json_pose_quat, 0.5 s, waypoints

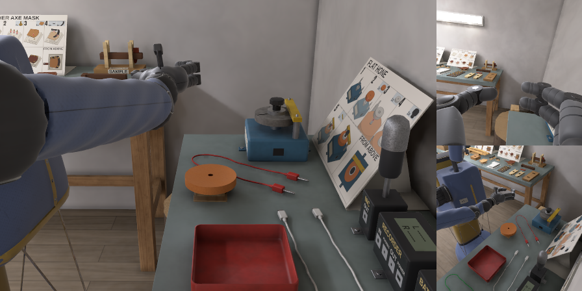R 457 193 263, -19 98 -7, 98 19 6, 40, tips 0 -33 159, 15 30 160, -15 30 160. Base. Camera 756 -902 538, -14 91 -39, 99 15 0
{"arm": {"position": [0.457, 0.193, 0.263], "rotation": [0.513, -0.450, -0.577, -0.449], "gripper": 0.040, "thumb": [0.000, -0.033, 0.159], "index": [0.015, 0.030, 0.160], "middle": [-0.015, 0.030, 0.160]}, "base": [0.000, 0.000, 0.000]}

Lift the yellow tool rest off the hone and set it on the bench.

{"arm": {"position": [0.457, 0.194, 0.263], "gripper": 0.039, "thumb": [0.000, -0.032, 0.158], "index": [0.015, 0.029, 0.160], "middle": [-0.015, 0.029, 0.160]}, "base": [-0.015, 0.113, 0.001]}
